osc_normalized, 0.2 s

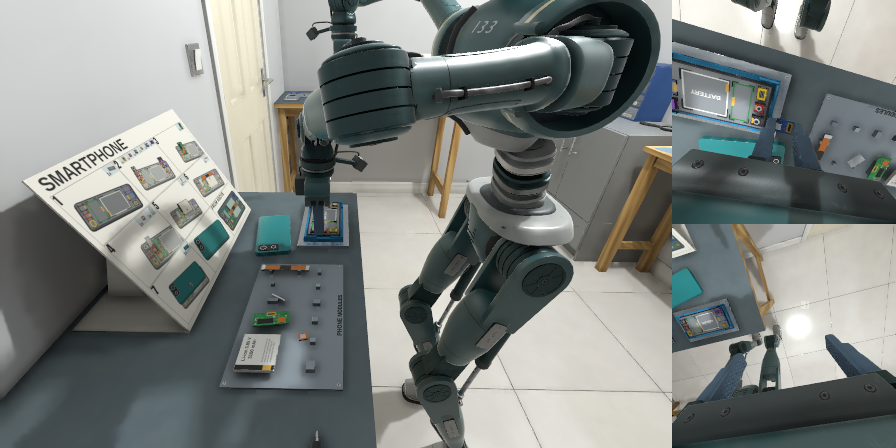R 360 -289 1132, 0 0 -100, 0 -100 0, 110. L 401 94 913, 0 0 -100, -4 100 0, 23. Base. Camera 347 716 1280, 3 -86 -50, -100 -3 0

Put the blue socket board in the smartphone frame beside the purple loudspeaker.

[0.000, 0.000, 0.000, 0.000, 0.000, 0.000, -1.00, -0.011, -0.302, -0.002, 0.008, 0.003, -0.011, 0.65, 0.000, 0.000, 0.000]
